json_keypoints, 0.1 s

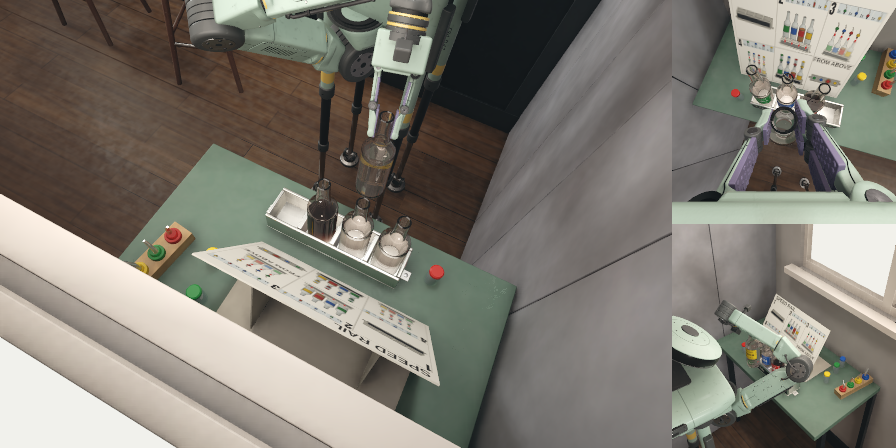R 493 216 322, 54 21 -82, 35 -94 0, 27. Base. Camera 932 362 847, -40 -20 -90, -54 84 5
{"arm": {"points": [428.3, 191.1, 419.9, 484.5, 237.8, 321.9, 501.1, 193.8, 321.7]}, "base": [0.0, 0.0, 0.000]}

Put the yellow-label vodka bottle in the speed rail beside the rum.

{"arm": {"points": [439.5, 132.6, 421.9, 502.7, 162.5, 323.8, 508.5, 142.9, 323.8]}, "base": [-0.2, -0.1, 0.000]}
